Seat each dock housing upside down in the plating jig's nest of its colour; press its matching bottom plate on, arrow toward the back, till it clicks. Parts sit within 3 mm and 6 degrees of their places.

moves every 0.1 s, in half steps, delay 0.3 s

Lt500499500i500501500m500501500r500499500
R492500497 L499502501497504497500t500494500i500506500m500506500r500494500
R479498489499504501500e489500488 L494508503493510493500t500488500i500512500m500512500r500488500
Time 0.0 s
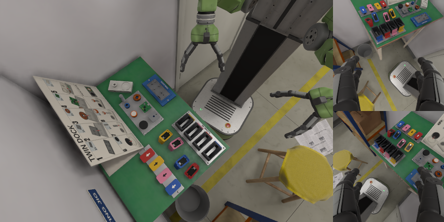C569 R533638347502583445400505504126t518426647i518574647m482574647r482426647e581626424 L602644300444583498483491598126t518574647i518426647m482426647r482574647e645627370

R460496480499506501500e474502475 L487516504486520488500t500489500i500512500m500512500r500488500
R440492470499510501500e459506461 L480524505481532482500t500491500i500511500m500511500r500489500e508500500
R419488468498514504500 L476530503473542476500t500494500i500511500m500511500r500489500e520508487
R405482467498518504500 L473536500465552470500t500495500i500511500m500511500r500489500e525508486
R395476477497522503500 L471536494456558467500t500495500i500511500m500511500r500489500e526506484
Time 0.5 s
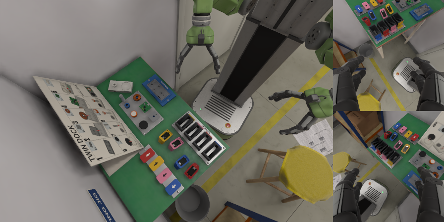C569 R526638344500583444400505507126t518426647i518574647m482574647r482426647e578626421 L600647301449586497493499600107t518562647i518439647m482439647r482561647e646627370

R393472489499526501500 L472532487451562467500t500493500i500511500m500511500r500489500e526502484
R399474511500532500500 L474528480446562465500t500492500i500511500m500511500r500489500e526502487
R411480530500536500500 L477520472444560465500t500491500i500512500m500512500r500488500
R429488543501534499500 L478508464439558466500t500491500i500512500m500512500r500488500
R451494547501528499500 L478500455439556466500t500491500i500510500m500510500r500490500
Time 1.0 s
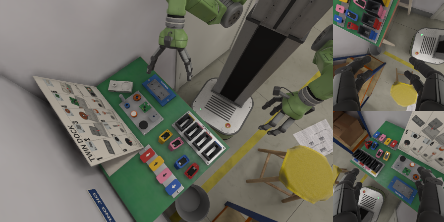C569 R500632337488582444403504526126t518426647i518574647m482574647r482426647e560628407 L593656298472595483547529584082t518552647i518455647m482455647r482545647e653628366

R470498538501522499500 L478490449436554466500t500492500i500505500m500505500r500495500
R485500525501514499500 L479480444434552463500t500490500i500504500m500504500r500496500
R492500512501508499500 L477470442432548461500t500499499i500503499m500503499r500497499
L479462441432544461500t500493498i500513497m500513497r500487497
L479456444431542460500t500497500i500501500m500501500r500499500
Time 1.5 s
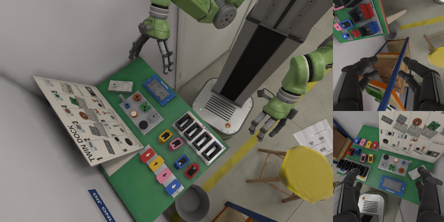C569 R484630348476583450413505550126t518426647i518574647m482574647r482426647e554627404 L587656286483581444589537526055t518539647i518468647m482468647r482532647e658629362

L478450447430538459500t500495501
L477446454430536456500t500498500i500499500m500499500r500501500
L475444461430534453500t500498500i500497500m500497500r500503500
L473448468431532452500
L470454473434532449500
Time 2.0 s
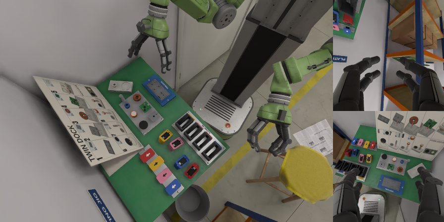C569 R483631348476583451415506552126t518426647i518574647m482574647r482426647e553627404 L580644270478541412597498475043t518532647i518472646m482472646r482528646e661630361

L463464480435532446500
L455474489437534443500
L446490498442536442500
L439506504446538441500
L429522514450542440500
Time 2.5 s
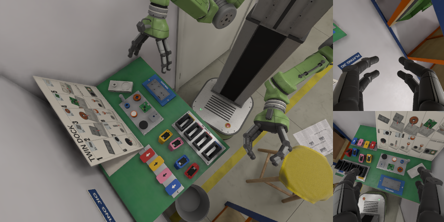C569 R483631348476583451415506552126t518426647i518574647m482574647r482426647e553627404 L569631263458500409570437468044t518530646i518470646m482470646r482530646e660631363

L421536520456544437500
L418548529459546437500
L418552537460550436500
L423556540460548436500
L433560539461544433500
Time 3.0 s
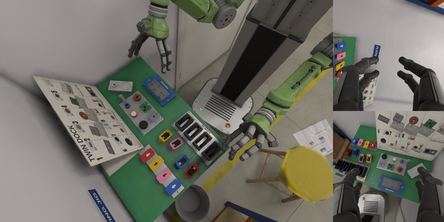C569 R483631348476583451415506552126t518426647i518574647m482574647r482426647e553627404 L548636267425496434514401491044t518530646i518470646m482470646r482530646e653633361

R503498503 L442558537458540430500
L450554532455536430500
L458544525452532430500
L465530518448528431500
L471506510446520435500
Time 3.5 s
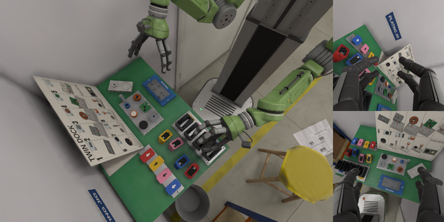C569 R483631348476583451414506552126t518426647i518574647m482574647r482426647e554627404 L528653279411529464458416534044t518530646i518470646m482470646r482530646e644634353

L474486507447514442500
L476468506453510454500
L480462505461506466500
L486466505470502476500
L493474504481502488500
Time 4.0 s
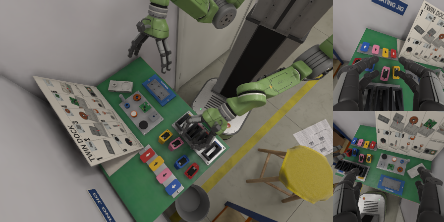C569 R483631349476583451415506552126t518426647i518574647m482574647r482426647e554627404 L520657282431559458435475572044t518530646i518470646m482470646r482530646e632631345

L497484503490502495500
L501492501
hold
L503498500500500500500
hold
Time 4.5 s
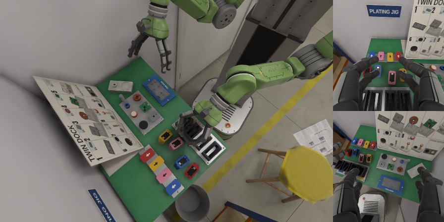C569 R483631349476583451415506552126t518426647i518574647m482574647r482426647e554627404 L517650283439559448435500576044t518530646i518470646m482470646r482530646e625630344

L501498501
hold
hold
R506496500 L504498502
hold
R504498502
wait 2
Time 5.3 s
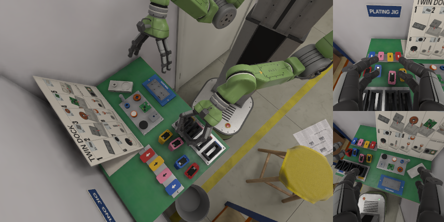C569 R484630349476583451415506552126t518426647i518574647m482574647r482426647e554626404 L517650283439559448435500576044t518530646i518470646m482470646r482530646e625630344

B501500498
B507502489
B516504477
B520504471
L499504493 B514503479
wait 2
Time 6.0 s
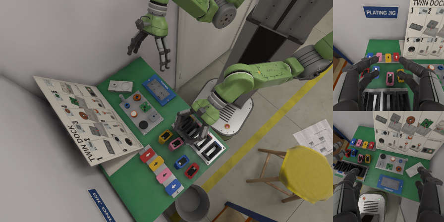C569 R482630351474583451416506554126t518426647i518574647m482574647r482426647e553626403 L513650284437559449437500578044t518530646i518470646m482470646r482530646e623630341

hold
hold
hold
hold
hold
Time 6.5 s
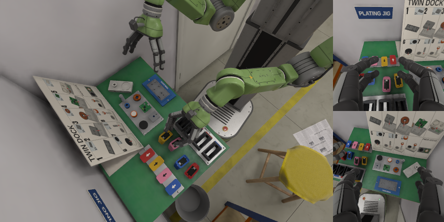C569 R478630351472583452418506557126t518426647i518574647m482574647r482426647e552626402 L507650284435559452440500580044t518530646i518470646m482470646r482530646e620630338

hold
hold
hold
R504498504 L504498504
R503508500e499510499 L503508500e499510499
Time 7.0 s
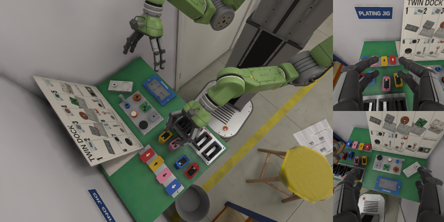C569 R478631351472584453418506557126t518426647i518574647m482574647r482426647e552627402 L507651283436560452440500580044t518530646i518470646m482470646r482530646e619630338

R501524499e499524499 L501524499e499524499
R501540499e500538500 L501540499e500538500
R501550499e504546501 L501550499e500544500
R503552500e504548501 L503552500e501546501
R503546503e501546501 L503546503e500544500
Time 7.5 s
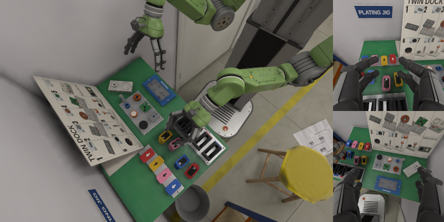C569 R478633352472583452418506557126t518426647i518574647m482574647r482426647e552629402 L507653284435559452440500580044t518530646i518470646m482470646r482530646e619632338

R503540503e500544500 L503540503e500544500
R504540501e499544499 L503540500e499544499
R503542500e499544499 L503542500e499544499
R503538500e496542499 L503538500e499542499
R501526501e491536497 L501526501e497540500
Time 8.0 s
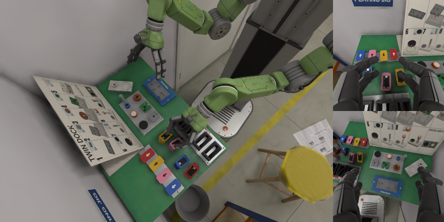C569 R478646351472583452418506557126t518426647i518574647m482574647r482426647e553641402 L507666284435559452440500580044t518530646i518470646m482470646r482530646e620644338

hold
hold
hold
hold
hold
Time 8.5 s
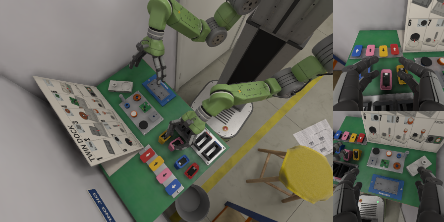C569 R478655351472583452418506557126t518426647i518574647m482574647r482426647e552651402 L507674284436559452440500580044t518530646i518470646m482470646r482530646e619654338

L506514500
L508526500
L511528500
L510522501
L507512501
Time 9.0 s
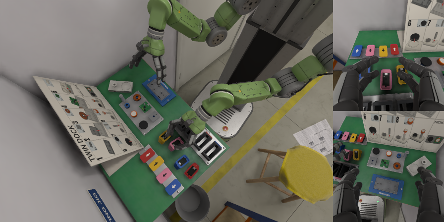C569 R478654352472583452418506557126t518426647i518574647m482574647r482426647e552650402 L507675284435559452440500580044t518530646i518470646m482470646r482530646e620654338

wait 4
L503498500
R503498500
hold
L503500500
hold
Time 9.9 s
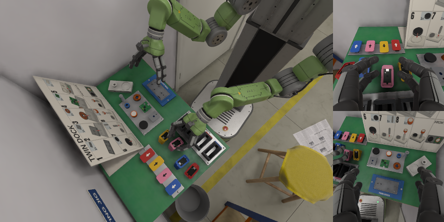C569 R478654351472583452418506557126t518426647i518574647m482574647r482426647e552650402 L509680284435559452440500580044t518530646i518470646m482470646r482530646e622655338

L503502500
L501510499
L501522499500498500500
L500530497
L499532499
L499524499
L501516499
